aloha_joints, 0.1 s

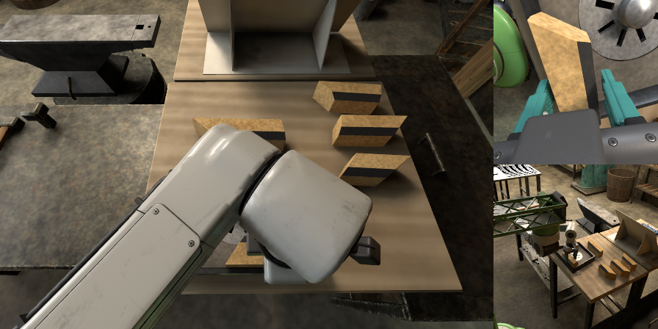R joints -101 77 97 133 -76 -93 -129, 564 162 923, 2 0 -100, 99 11 1, 60. Torso joints 422. Base. Head 6 62. Camera 506 202 1323, 47 5 -88, 11 -99 0
[-1.765, 1.350, 1.694, 2.321, -1.321, -1.618, -2.244, 0.64, 0.422, 0.000, 0.000, 0.000, 0.106, 1.084]

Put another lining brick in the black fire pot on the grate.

[-1.758, 1.363, 1.663, 2.329, -1.351, -1.633, -2.255, 0.64, 0.422, 0.000, 0.000, 0.000, 0.106, 1.082]
